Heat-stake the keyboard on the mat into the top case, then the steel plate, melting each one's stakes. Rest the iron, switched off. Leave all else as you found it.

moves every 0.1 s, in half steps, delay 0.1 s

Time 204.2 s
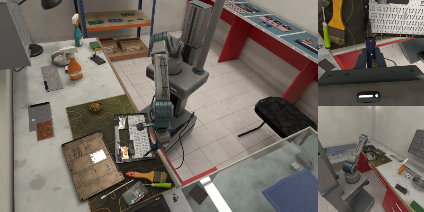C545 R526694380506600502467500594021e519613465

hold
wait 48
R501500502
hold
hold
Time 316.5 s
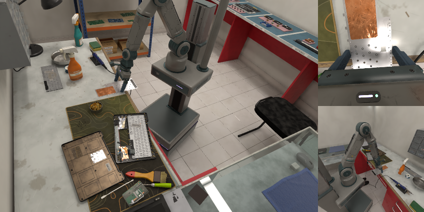C545 R461715501473595486453500588107e510578526

R520508512
R523508513
R520506515
R518506513
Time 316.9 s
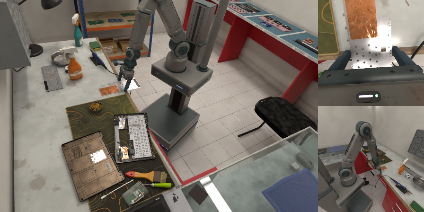C545 R466715504473595486454500589107e508577533

R519506511
R513506507501500502500
R508504504
R502504503
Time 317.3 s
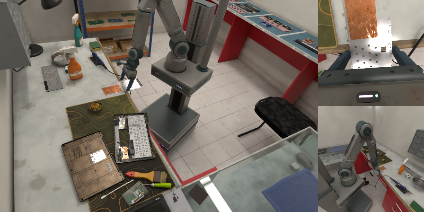C545 R470715506473595486454500589107e507576539

R501504502
hold
hold
R502502503
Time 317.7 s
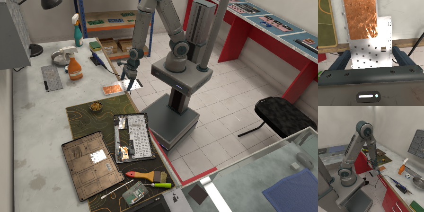C545 R470715506473595486454500589107e507576539

R507502505
R508502507
R507502505
hold
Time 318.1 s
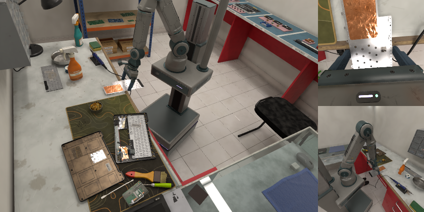C545 R472715507473595486454499589107e506576540

hold
hold
R501504502
R501506502
R501506502
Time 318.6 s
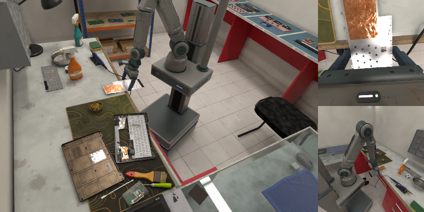C545 R472715507472595486454500589107e506576541

hold
hold
R501502502
R500498500
R497492500
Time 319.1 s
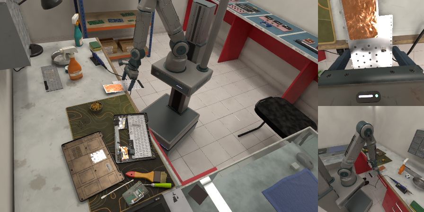C545 R472716507473595486454500589107e506576540

R496484498
R496484495502500499500
R495486494
R495490491500498497500
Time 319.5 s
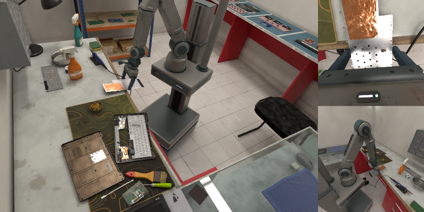C545 R471713506473596487454499589107e512574535

R494488492500496497500e546496435
R489486486500496497500e553500419
R487484480502496496500e553506419
R485484484505494496500e543510435
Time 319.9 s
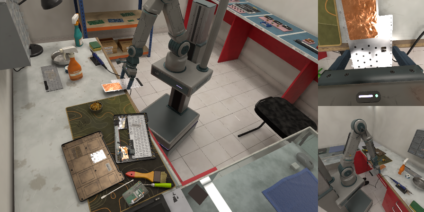C545 R469710504476596487451500587107e522574520

R482484484505494496500e529510454
R478482479503492495500e520512458
R474480474504490492500e516516459
R478482476505492493500e511512468
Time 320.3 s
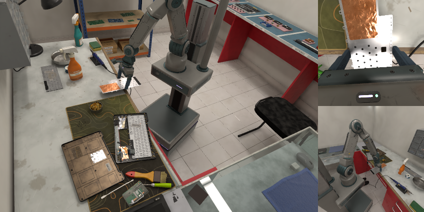C545 R465706500481597489446499584107e527577510

R486488486505496496500
R492492493502498499500
hold
hold
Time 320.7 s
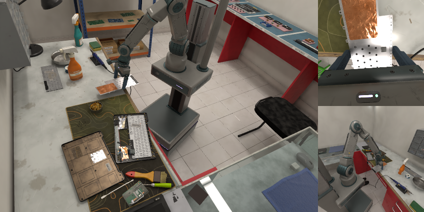C545 R462704497484598491444498582107e528578508

hold
R508496491500496500500
R518490478500490500500
R533482461500480500500
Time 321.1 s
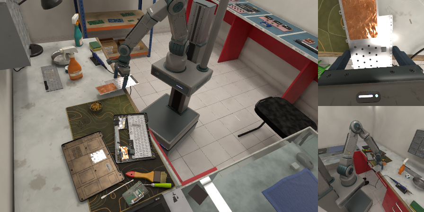C545 R463704496484598490443499582107e529577508

R545476444500474500500
R553472435499470498500
R556472432500468497500
R553472432502466499500
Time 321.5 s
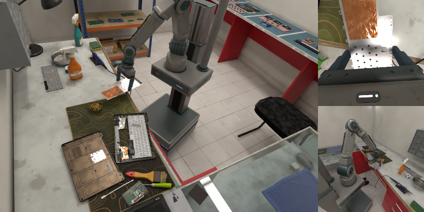C545 R472699485486598488429499570107e536575509

R552474430500468500500
R547478427500468500500
R539482428500468500500
R531490424499470498500
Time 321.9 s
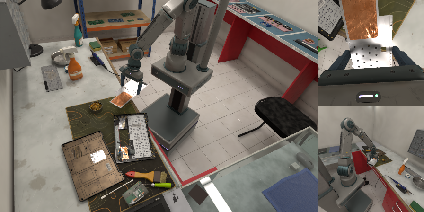C545 R483693469490598485414499550107e544573510

R527496422499470498500
R520502420500470500500
R515506416500470500500
R508512414500470500500
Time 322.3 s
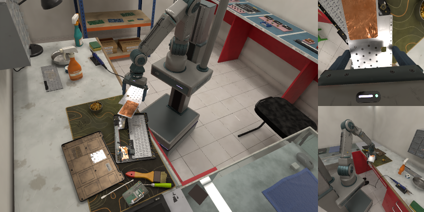C545 R490693450494599484404499526107e545578501

R500518413499470498500
R497522413499472498500
R496524411500472500500
R497524410498472501500
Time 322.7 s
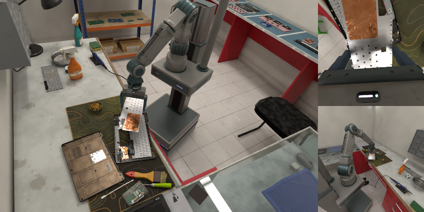C545 R490697431499599484400500504107e541588489

R497522413497472500500
R496522424499474498500
R497522438500480500500
R498520463498488501500
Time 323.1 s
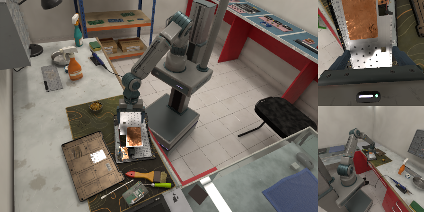C545 R489702415503599484401500486107e537597481

R500516484
R499510496
R497508500500500500500
hold
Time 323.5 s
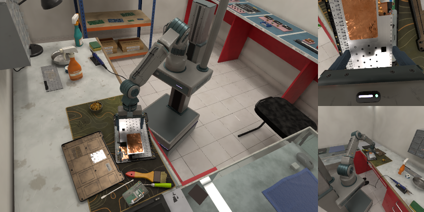C545 R489706409503599484402500480107e535602478

hold
hold
R508500501
R514502502
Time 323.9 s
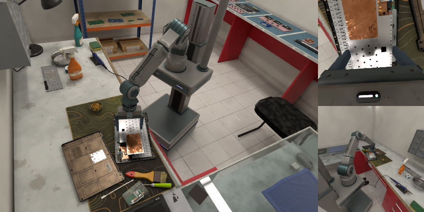C545 R489707410503599484402500480107e535602478

R522506503
R529510505
R536512507
R538512506
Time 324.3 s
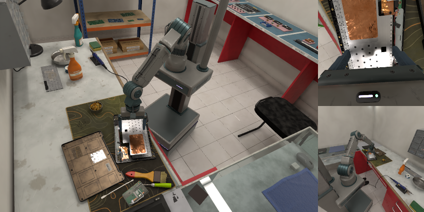C545 R493708410503599484402500480107e538601478

R529514505
R518512503
R508510501502498499500
R501506502
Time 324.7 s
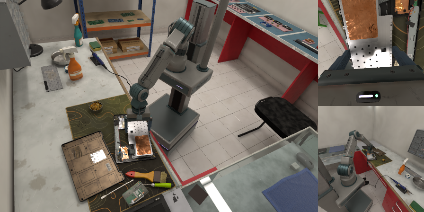C545 R500711411503599484402500480107e541600478

R498502501500500500500
R498500501
hold
hold
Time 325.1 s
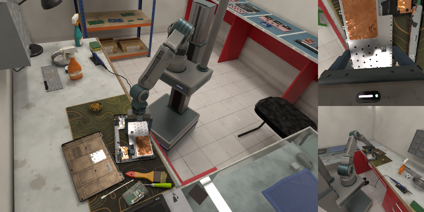C545 R500712411503599484402500480107e541600478

R497500500
hold
R497500500500502500500
hold
hold
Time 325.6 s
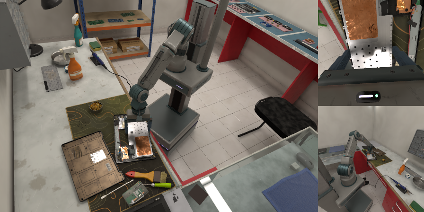C545 R500712411503599484402500481107e540601478

hold
R501502502
hold
R500504500
hold
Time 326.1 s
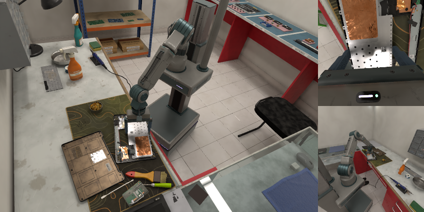C545 R500713411503599484402500481107e540601477

R500504500
R500500500
hold
hold
R500500500500500500510
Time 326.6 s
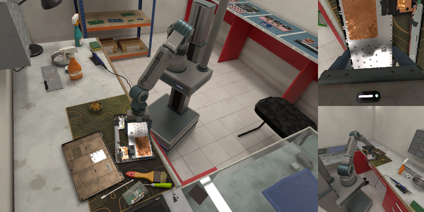C545 R500713411503599484402500481107e540601477

hold
R500496500
R500488500
R500474500
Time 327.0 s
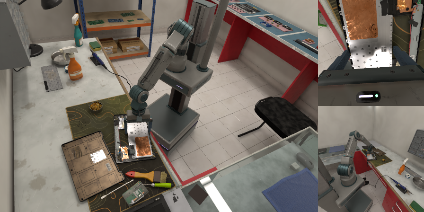C545 R500712411503599484402500481110e541601478

R501460502
R500448503
R498444501
R498450501
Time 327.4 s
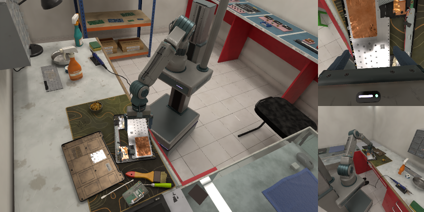C545 R500703411503599484402500481110e542596481

R500464500
R500478500
R500488500
R500494500
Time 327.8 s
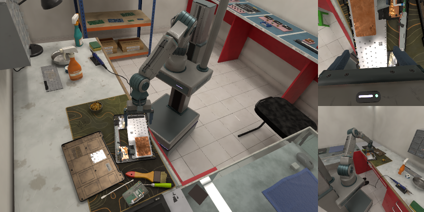C545 R500696411503599484402500481110e543594483

hold
hold
R492496516504492505500
R482492535509482508494
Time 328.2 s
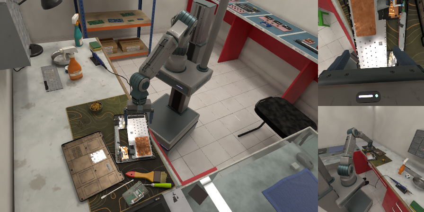C545 R499696411503599485402500480110e543593484

R466488566517470515500
R453484591525458521492
R448480605530448525500
R444478609532446523495
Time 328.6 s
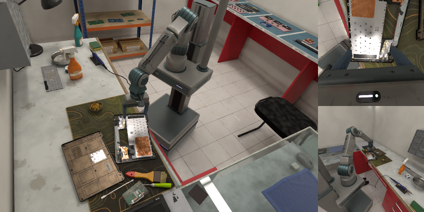C545 R491692427492600498411492455098e544588489

R443480612536444520500
R442480613538444516495
R443480612540444512500
R443482612543444509495
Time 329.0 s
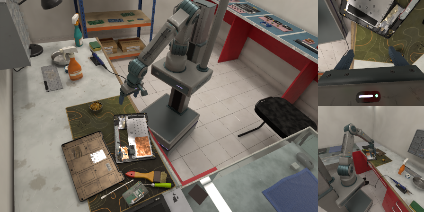C545 R479688451476596517439499421088e545582495

R442484613545444505500
R442486613547444501494
R442490613547446498500
R444490609547446495495
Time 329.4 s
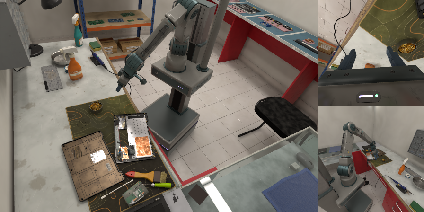C545 R466684475463586535476527407077e543580499

R444492609549446491500
R445496610551446490495
R444500609551448487500
R445502608552450484494
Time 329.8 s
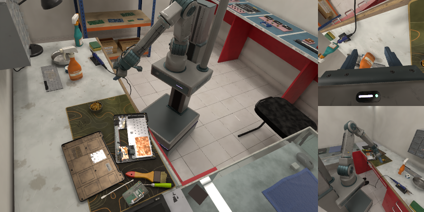C545 R456683496453575546511556418067e541579501

R445504608550450483500
R445506605551450480495
R445510605551452477500
R445512605550454476495
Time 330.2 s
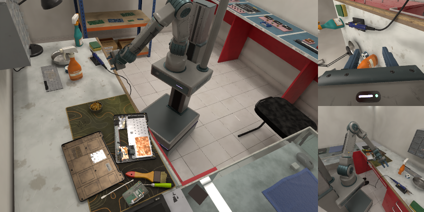C545 R444684520443563553545577456057e535580500

R447514601548454477500
R448514595547456478495
R455514585544460478500e449542474
R458514579538464477500e428508532
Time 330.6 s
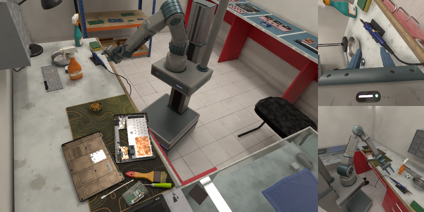C545 R432687542436554554567574504047e526589493

R458514579537466479495e417492563
R454516583539462479500e416498564
R453518579539462479500
R461522560528472483500
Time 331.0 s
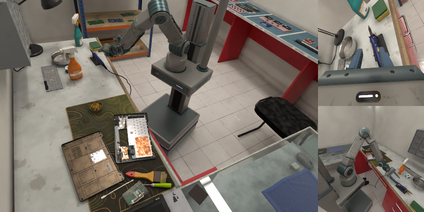C545 R422691562430550551571551548042e505591505

R471522534515484490500
R482516512508492497500
R491510502
R496504498
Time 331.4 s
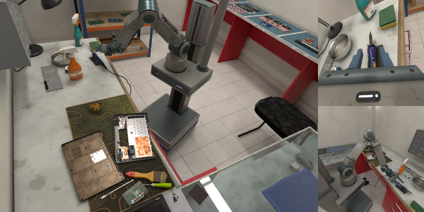C545 R416695569428550549569541560042e499594508

hold
hold
R498502501500500500494
R496514498
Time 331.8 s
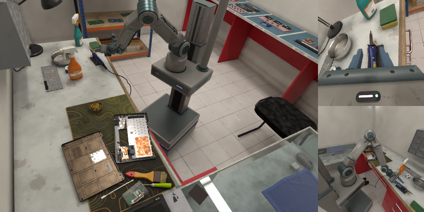C545 R416696569428549549569541560041e498594508

R492526496499500498497
R488536494
R487538493499500498500
R487534493499500498500
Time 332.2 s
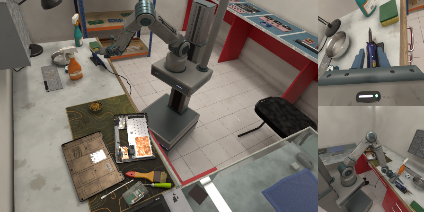C545 R414701568428550548569541560032e495598507

R489526496e484526490
R490518497
R493510498
R497504500
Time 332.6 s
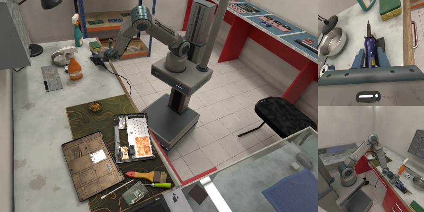C545 R411707567429551548569540560032e491604505

hold
hold
hold
R500500500500500500490
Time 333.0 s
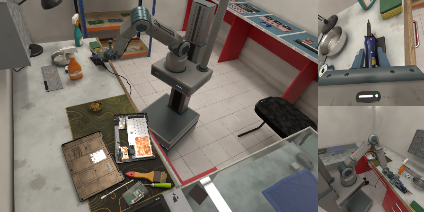C545 R411707567429551548569540560032e490604505

hold
hold
R501500502
R501500502500500500490
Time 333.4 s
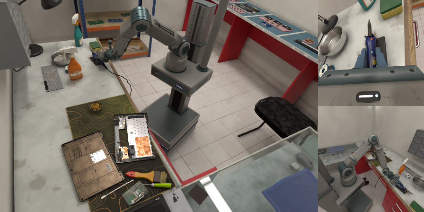C545 R411707567429551548569540560022e490604505

R501500502500500500478
R500500500
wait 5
R500500497
hold
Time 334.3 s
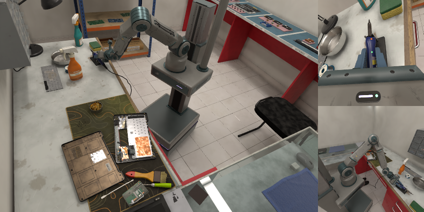C545 R411707567429551548569540560021e491604505

hold
hold
R500492500
R500482500
R502468499
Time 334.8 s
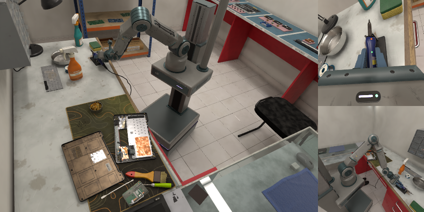C545 R411706567429551548569540560021e492603506

R503456495
R509454483499498496500
R514458466501492492500
R521468440502484486500e557464485
